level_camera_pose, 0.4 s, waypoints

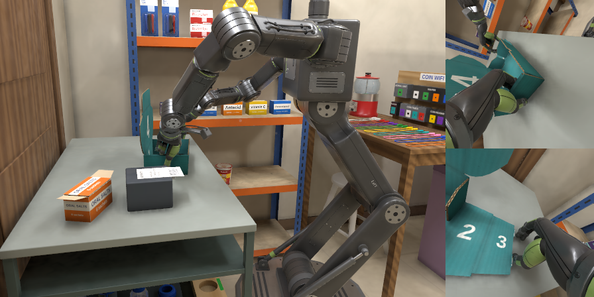R -197 355 1418, -13 99 3, -98 -14 17, 39, tips 13 21 123, 23 75 125, 7 75 126, -10 40 67, -21 39 60. L -172 349 1063, -32 95 2, -6 0 -100, 3, tips 17 -36 125, 24 -56 125, 5 -54 124, -10 -43 54, -22 -41 51. Base. Camera 372, 0 26 97, 100 -2 0
R451589605487599503402486517039t500500500i500500500m500500500r500500500l500500500 L457587516468595502494500400003t500500500i500500500m500500500r500500500l500500500 B500500500

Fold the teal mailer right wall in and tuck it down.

R451585603487599497402488517043t507496501 L458591516470595502494500400000t502471487i498511495m500510495r500501503l501500500
